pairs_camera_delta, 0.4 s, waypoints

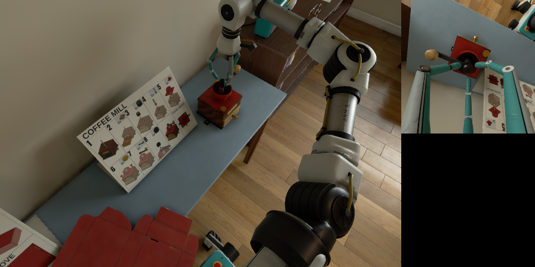R 92 -221 959, -3 53 85, -73 57 -38, 42, tips 0 -27 199, 24 13 199, -24 14 199. Base. Camera 919, 3 -53 -85

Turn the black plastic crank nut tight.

position x=+71 y=-16 z=-79 rotation rx=-0.1 ry=+0.1 rz=+0.0 grip=+37 thumb thumb_x=+0 thumb_y=-19 thumb_z=+1 index index_x=+16 index_y=+10 index_z=+1 middle middle_x=-16 middle_y=+9 middle_z=+0 | base forward=+0 left=+0 turn_left=+0.0
